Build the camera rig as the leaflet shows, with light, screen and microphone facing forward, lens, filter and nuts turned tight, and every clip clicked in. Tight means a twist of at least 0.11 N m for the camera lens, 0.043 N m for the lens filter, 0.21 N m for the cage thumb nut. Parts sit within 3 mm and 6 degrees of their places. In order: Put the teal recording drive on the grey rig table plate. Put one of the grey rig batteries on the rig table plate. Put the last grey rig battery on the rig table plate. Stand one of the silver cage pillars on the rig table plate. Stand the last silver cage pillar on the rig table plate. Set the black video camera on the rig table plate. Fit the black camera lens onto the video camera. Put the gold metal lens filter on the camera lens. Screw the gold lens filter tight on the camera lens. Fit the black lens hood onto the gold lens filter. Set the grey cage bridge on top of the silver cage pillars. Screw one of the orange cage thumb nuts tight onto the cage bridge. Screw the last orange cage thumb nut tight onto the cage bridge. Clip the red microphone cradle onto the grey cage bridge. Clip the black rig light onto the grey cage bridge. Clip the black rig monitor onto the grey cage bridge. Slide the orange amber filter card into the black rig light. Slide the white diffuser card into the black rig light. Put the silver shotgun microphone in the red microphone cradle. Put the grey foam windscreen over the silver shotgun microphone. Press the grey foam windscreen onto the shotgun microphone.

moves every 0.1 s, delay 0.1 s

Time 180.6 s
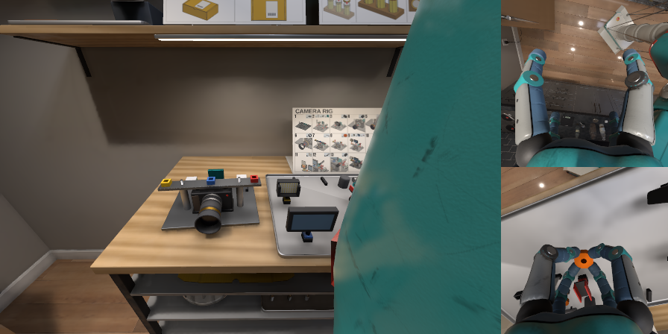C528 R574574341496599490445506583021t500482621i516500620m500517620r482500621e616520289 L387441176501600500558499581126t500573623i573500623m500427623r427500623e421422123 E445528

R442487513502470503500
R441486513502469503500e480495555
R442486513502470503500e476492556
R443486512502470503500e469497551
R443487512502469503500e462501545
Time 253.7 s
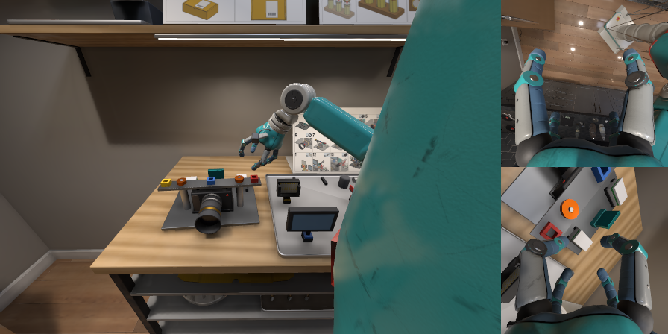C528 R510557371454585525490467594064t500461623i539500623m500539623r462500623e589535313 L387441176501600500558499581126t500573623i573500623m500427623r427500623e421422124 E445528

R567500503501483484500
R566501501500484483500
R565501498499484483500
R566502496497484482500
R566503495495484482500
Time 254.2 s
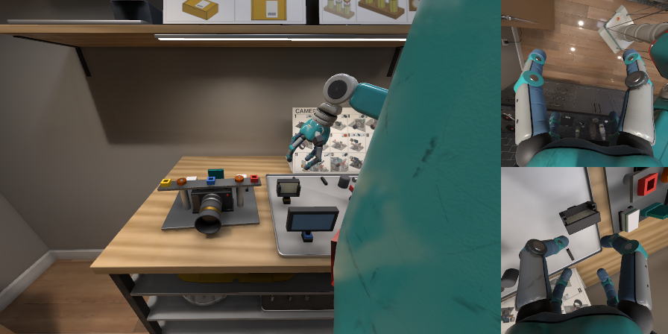C528 R546558371475596514452475584064t500461623i539500623m500539623r462500623e609518310 L387441176501600500558499581126t500573623i573500623m500427623r427500623e421422124 E445528

R565504493494486483500
R565507491494488485500
R563513489496491489500
R557518488498495494500
R539523490499498497500
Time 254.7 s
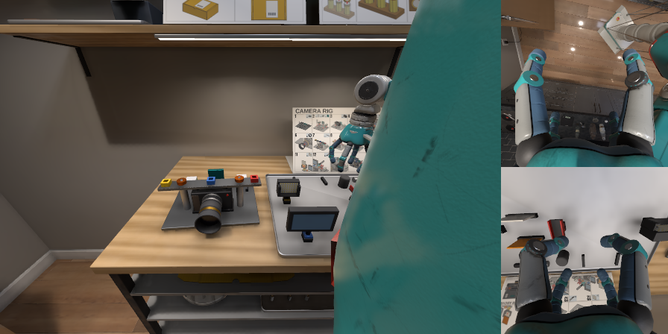C528 R582563366498600502431497572064t500461623i539500623m500539623r462500623e621506301 L387441176501600500558499581126t500573623i573500623m500427623r427500623e421422124 E445528

R520525495
R507517499
hold
hold
hold
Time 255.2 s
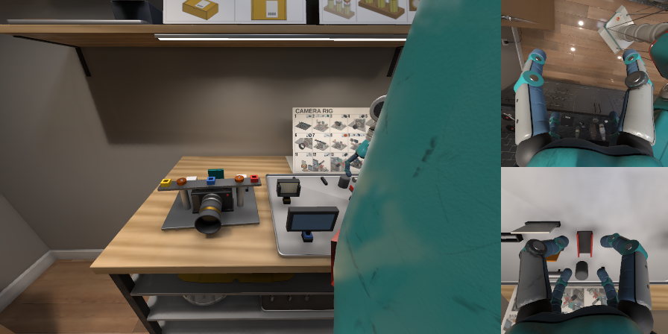C528 R590572364500600502430499572064t500461623i539500623m500539623r462500623e621508298 L387441176501600500558499581126t500573623i573500623m500427623r427500623e421422123 E445528

hold
R500499500
hold
R499499500
hold
R500499500
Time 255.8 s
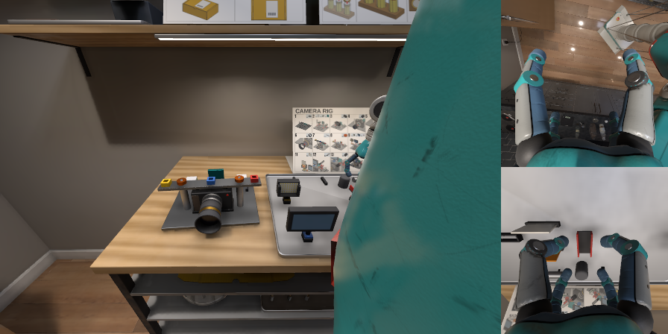C528 R590572364500600502430499572064t500461623i539500623m500539623r462500623e621508298 L387441176501600500558499581126t500573623i573500623m500427623r427500623e421422124 E445528

hold
hold
R500511500499500500500t500504499i495500499m500496499r504500499
R501522501t500513497i482500496m500482496r517500496
R501526501499499500500t500505499i494500499m500494499r506500499
R500523500t500513497i482500495m500481495r518500495
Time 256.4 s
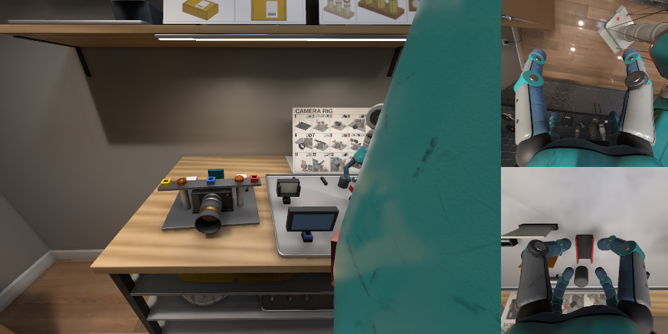C528 R590579364500600500430500571045t500470622i528500621m500528621r472500621e619512299 L387441176501600500558499581126t500573623i573500623m500427623r427500623e421422124 E445528

R500515499500500500500t500495502i508500502m500507502r493500502
R500508499m500509502r492500502
Rt500501500i498500500m500498500r502500501
Rt500518494i475500491m500476491r524500492
Rt500529487i460500479m500460479r539500480
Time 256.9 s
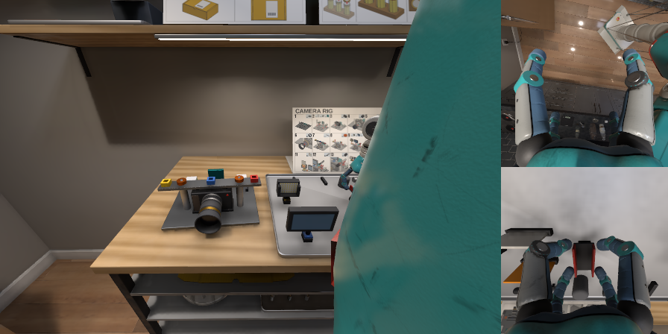C528 R590584364500600500430500571041t500472622i526500621m500527621r473500622e617514299 L387441176501600500558499581126t500573623i573500623m500427623r427500623e421422123 E445528

R500498500t500501500i499500500m500499500r502500500
Rt500511496i484500494m500483494r518500493
Rt500522489i470500483m500469483r532500482
Rt500528485i463500476m500463476r538500475
hold
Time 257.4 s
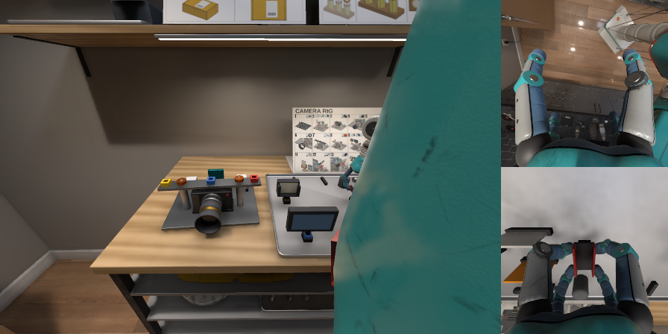C528 R590584364500600500430500571038t500474621i525500621m500526621r475500622e617514299 L387441176501600500558499581126t500573623i573500623m500427623r427500623e421422123 E445528

Rt500526486
Rt500525486r536500476
hold
R501497500
R501489500
R499478500
R494468499498498503500
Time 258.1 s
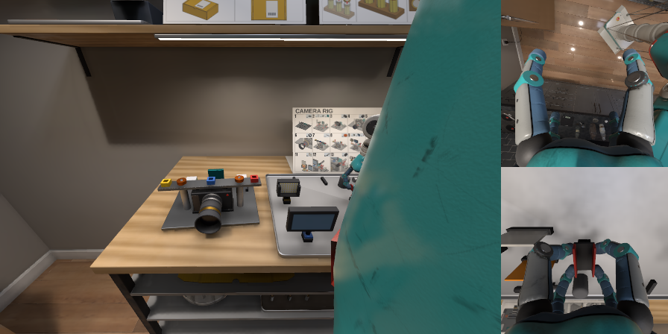C528 R590581364500600500430500571038t500474621i525500621m500526621r475500621e619512299 L387441176501600500558499581126t500573623i573500623m500427623r427500623e421422123 E445528

R485462500495497506500
R469460500494495508500
R452462499494494508500
R443467498495495507500
R440473498496497505500
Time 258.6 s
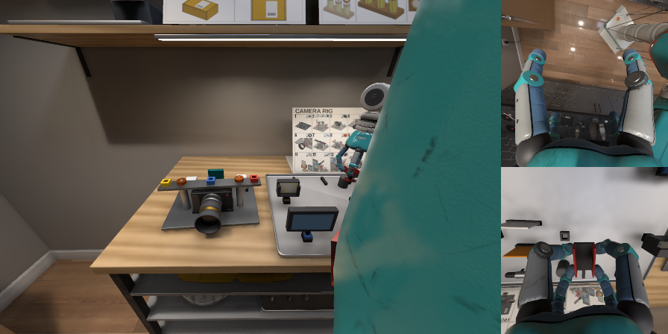C528 R573562364489599492425497566038t500474621i525500621m500526621r475500621e617507308 L387441176501600500558499581126t500573623i573500623m500427623r427500623e421422124 E445528

R438478497498498503500
R437481496
R436484496501499499500
R436486495502500498500e462506537
R436489495503501496500e460496540
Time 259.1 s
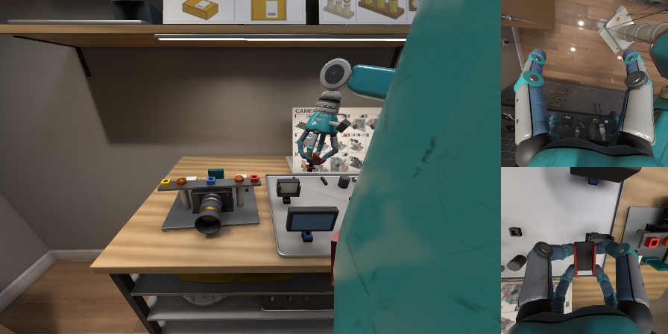C528 R539551362487599490423496563037t500475621i525500621m500525621r475500621e601509327 L387441176501600500558499581126t500573623i573500623m500427623r427500623e421422124 E445528

R437492495504502495500e456491540
R441496495505502494500e451497534
R445501494505502495500t500524488i464501476r535501478e448498529
R458508495504502496500e460502518
R474512497503502497500i464501476r535501478
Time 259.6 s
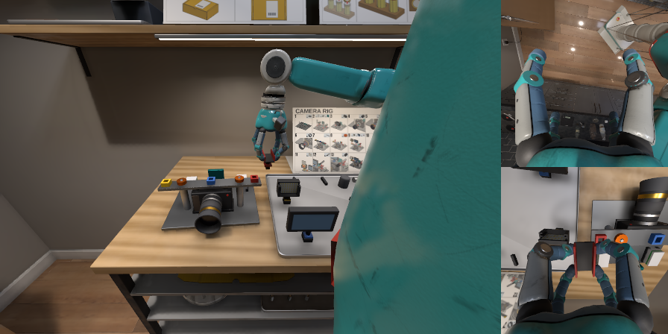C528 R507550360497600498425499566037t500475621i525500621m500525621r475500621e577507345 L387441176501600500558499581126t500573623i573500623m500427623r427500623e421422123 E445528

R488509498i464501476m501464476r535501478
Rt500524487i464501475r535501477
Ri464501475r535501477
Ri464501475r535501477
Ri464501476m501464476r535502478
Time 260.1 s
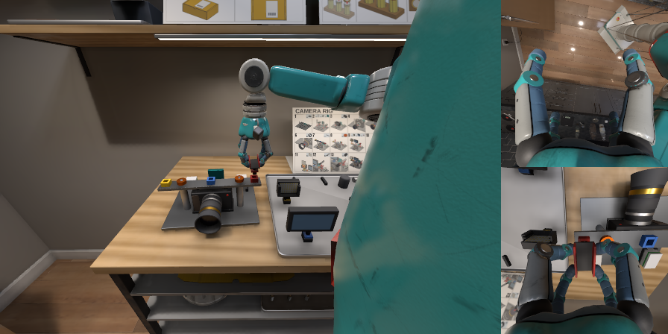C528 R502553359499600500426500567037t500475621i525500621m500525621r475500621e573509345 L387441176501600500558499581126t500573623i573500623m500427623r427500623e421422123 E445528

Ri463502476m501463476r535502478
R501500500498499501500i463502475m501463475r535502477
R501501501495499503500i463502475m501463475r535502477
R501503501494499504500i463502475m501463475r535502477
R501504500495499503500i463502475m501463475r535502477
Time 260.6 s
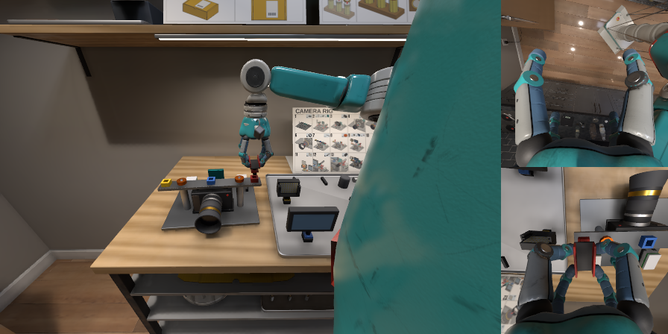C528 R502554359496600495425501566037t500475621i525500621m500525621r475500621e574510344 L387441176501600500558499581126t500573623i573500623m500427623r427500623e421422124 E445528

R501504500496500501500i463502475m501463475r535502477
R501504500i463502475m501463475r535502477
R501504500i463502475m501463475r535502477
R501505499i463502475m501463475r535502478
R500504500t500523488i463502475m501463475r535502478
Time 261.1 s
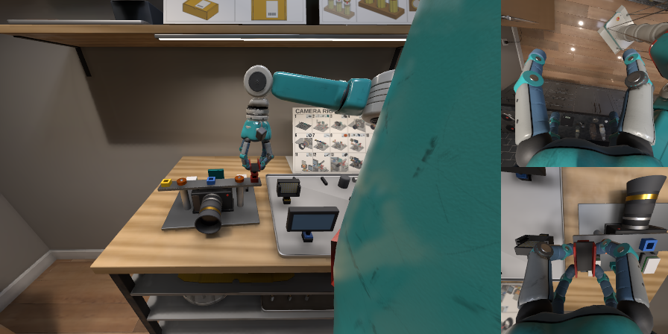C528 R502557359495599490425502566037t500475621i525500621m500525621r475500621e574511344 L387441176501600500558499581126t500573623i573500623m500427623r427500623e421422124 E445528

R500501500i463502475m501463475r535502478
Ri463502475m501463475r535502478
Ri463502475m501463475r535502478
Ri463502475m502463475r535502478
R501500500i463502475m502463475r535503478
R501502500i463503475m502463475r535503478
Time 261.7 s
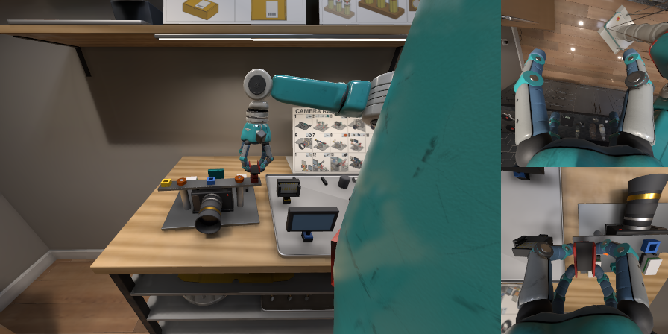C528 R502558359495599490425502566037t500475621i525500621m500525621r475500621e574512343 L387441176501600500558499581126t500573623i573500623m500427623r427500623e421422124 E445528

R501504500i463503475m502463475r535503478
R501506500i463503475m502463475r535503478
R501508500i463503475m502463475r535503478
R501510500i463503475m502463475r535503478
R501513500i463503475m502463475r535503478
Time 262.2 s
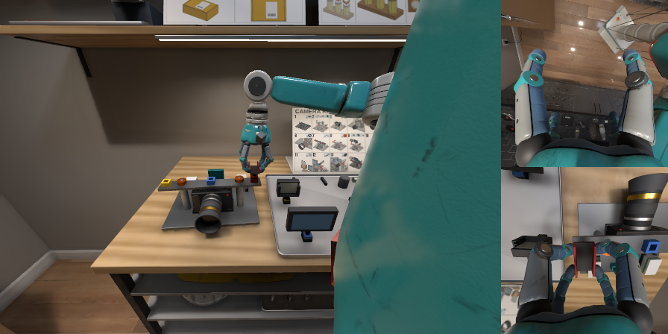C528 R502559360494599491425502566037t500475621i525500621m500525621r475500621e574512344 L387441176501600500558499581126t500573623i573500623m500427623r427500623e421422124 E445528

R501514500t500525486i464500476m500464476r535500477
R500500501
hold
hold
R500500500501500501500
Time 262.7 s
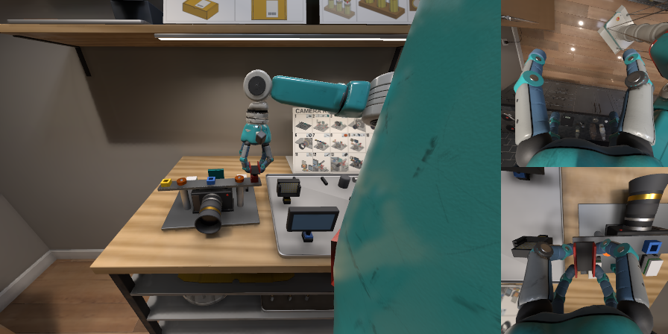C528 R502559359495599490425503566036t500475621i525500621m500525621r476500621e574512343 L387441176501600500558499581126t500573623i573500623m500427623r427500623e421422124 E445528

hold
R500500501
hold
R500498500
hold
hold
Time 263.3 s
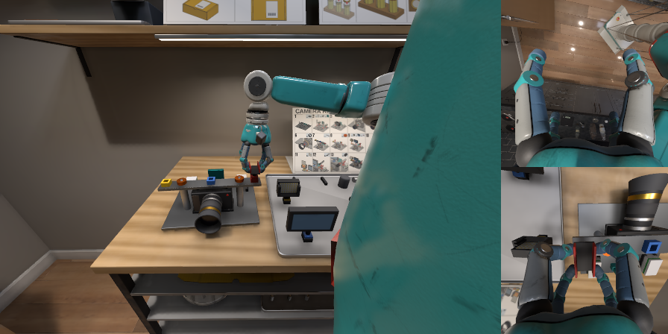C528 R502559359495599490425502566036t500475621i525500621m500525621r476500621e574512343 L387441176501600500558499581126t500573623i573500623m500427623r427500623e421422124 E445528

hold
Rt500522488i466500479m500467480r532500481
Rt500511496i483500493m500483493r516500494
Rt500499500i500500501m500500501r500500501
R500498500t500498500i502500500m500501500r499500500
Rt500498500i503500500m500502500r498500500
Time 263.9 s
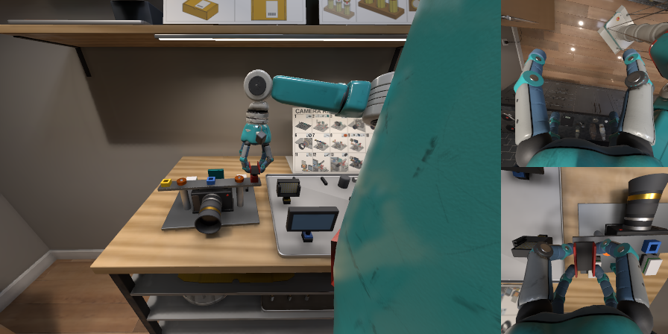C528 R502558359495599491425502566040t500474621i527500622m500527622r474500622e574512343 L387441176501600500558499581126t500573623i573500623m500427623r427500623e421422124 E445528

Rt500497499i503500499m500503499r497500499
Rt500494501i506500500m500506500r494500500
Rt500492502i507500501m500508501r492500501
Rr492500502
Rt500497501i503500501m500503501r496500501
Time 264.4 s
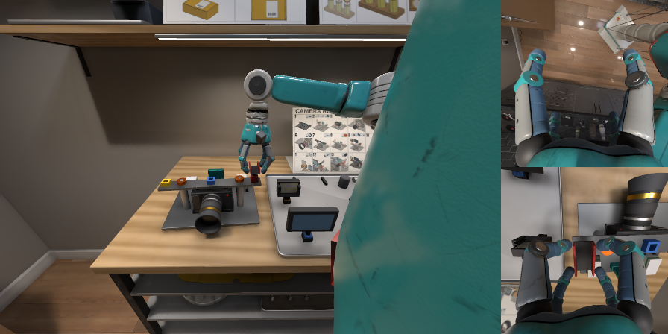C528 R502558359494599491425502566056t500465623i534500623m500535623r466500622e575512343 L387441176501600500558499581126t500573623i573500623m500427623r427500623e421422123 E445528

hold
R501492500
R501483500
R505476502
R512473505
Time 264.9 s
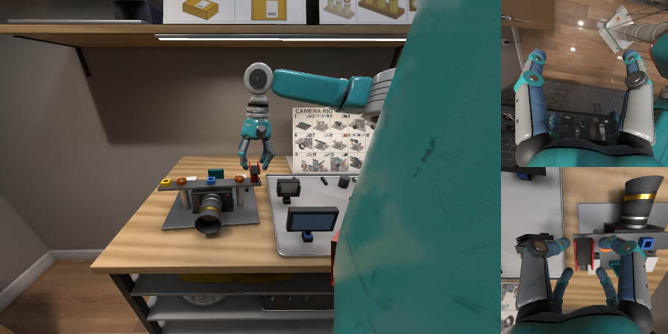C528 R503552360494599491425502566058t500464623i535500623m500536623r464500623e575509344 L387441176501600500558499581126t500573623i573500623m500427623r427500623e421422123 E445528

R528481511500502500500
R545495514501503499500
R553508512503504498500
R551516508506504497500t500502500i498500500m500498500r501500500
R537521504506503496500t500505500i495500500m500495500r504500500
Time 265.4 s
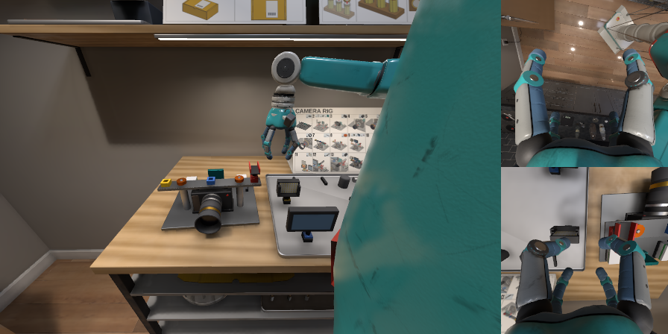C528 R525552366496600496429500570057t500464623i535500623m500535623r464500623e593501339 L387441176501600500558499581126t500573623i573500623m500427623r427500623e421422124 E445528

R521523501504502497500
R509516500503501498500t500501500i498500500m500498500r501500500
R503506500t500509497i487500496m500487496r513500497
Rt500501500i499500500m500499500r501500500
Rr500500501
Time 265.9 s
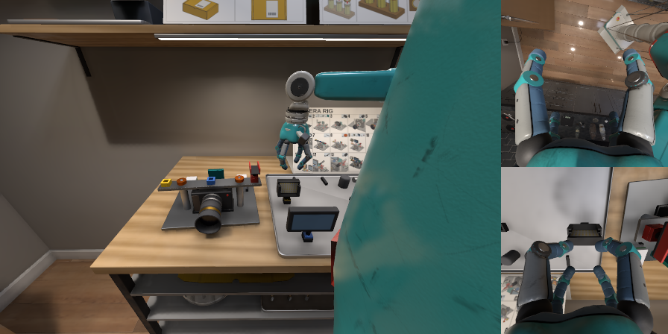C528 R531559366500600501430499571039t500473622i525500621m500526621r473500622e597501336 L387441176501600500558499581126t500573623i573500623m500427623r427500623e421422123 E445528

R500500499t500498502i504500502m500504502r497500502
R500515499t500499501
R500536499
R500540500
R500531500
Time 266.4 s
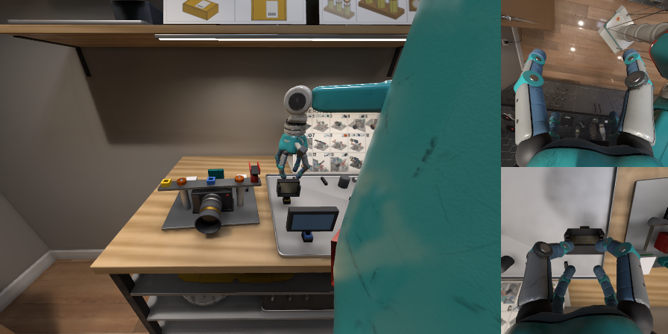C528 R531571366500600500430500571046t500470623i530500623m500530623r470500624e595508334 L387441176501600500558499581126t500573623i573500623m500427623r427500623e421422123 E445528

R500519500
R501510499
R501504499t500506500i495500501m500494500r507500500
Rt500512500i489500501m500487500r513500500
Rt500512500i489500501m500487500r513500500
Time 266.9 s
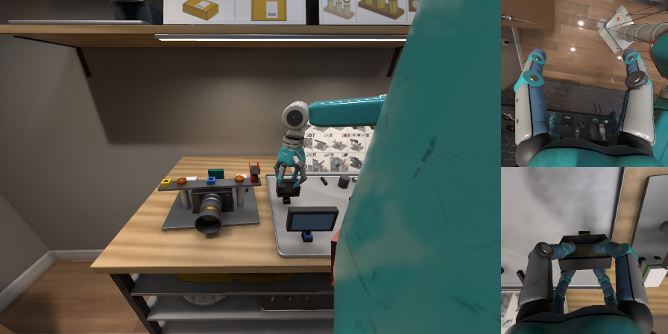C528 R531577366500600500430500571035t500477623i524500624m500525624r475500624e594510333 L387441176501600500558499581126t500573623i573500623m500427623r427500623e421422124 E445528

Rt500503499i495500498m500495498r506500498
Rt500513492i479500487m500479488r522500487
Rt500524483i465500473m500465474r536500473
Rt500529479i461500467m500461468r540500467
Rr539500468
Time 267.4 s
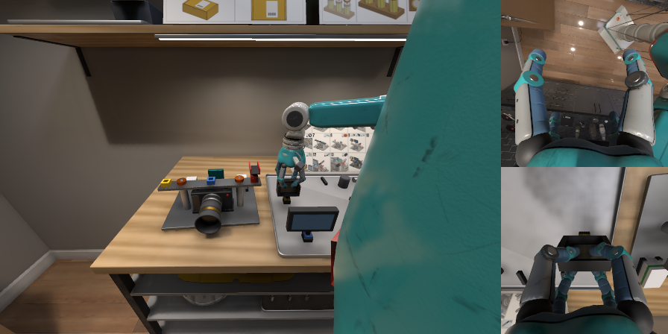C528 R531577366500600500430499571025t500482621i519500622m500520622r480500622e594510333 L387441176501600500558499581126t500573623i573500623m500427623r427500623e421422123 E445528

Rt500527481
hold
Rt500526482
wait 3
R501498499499500500500
hold
hold
R501488499
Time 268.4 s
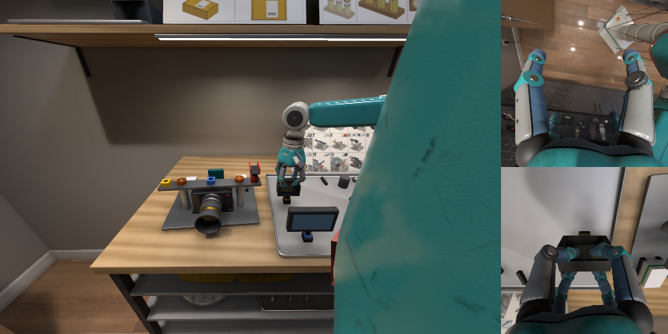C528 R531577366500600500430500571024t500482621i519500622m500520622r480500622e594510333 L387441176501600500558499581126t500573623i573500623m500427623r427500623e421422123 E445528

R500477499
R500466499
R499457499499499500500e505483505
R494447500498497502500
R488441500497495504500
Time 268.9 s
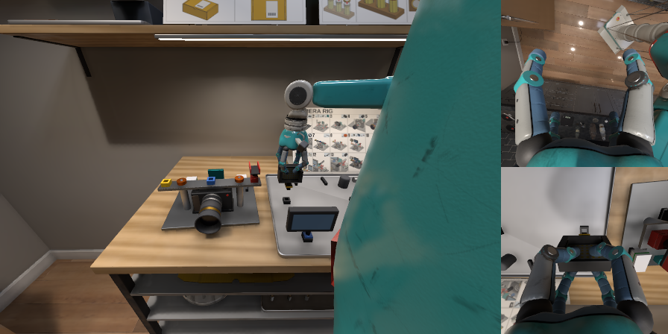C528 R530558366498600499429500570024t500482621i519500622m500520622r480500622e596502336 L387441176501600500558499581126t500573623i573500623m500427623r427500623e421422123 E445528

R476442499497494505500
R465449498496493505500
R454461497496494505500
R447473496497495504500e459492524
R443483495498496503500e452498522
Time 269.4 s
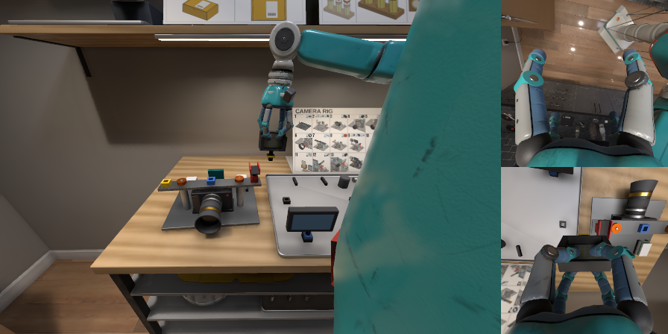C528 R509534364490599492421497561024t500482621i519500622m500520622r480500622e582495347 L387441176501600500558499581126t500573623i573500623m500427623r427500623e421422123 E445528

R440488494e444504519
R438495492500499501500e442503515
R437499492501499500500e439504510
R437503492502500499500
R437507491503502498500
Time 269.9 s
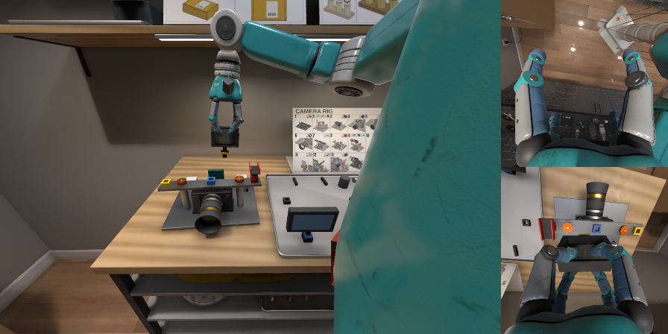C528 R475533361491599492420498559024t500482621i519500622m500520622r480500622e550498354 L387441176501600500558499581126t500573623i573500623m500427623r427500623e421422123 E445528

R437509490503503498500
R439512490504503498500
R443515490504503497500
R449518491504503496500
R463519494503503497500
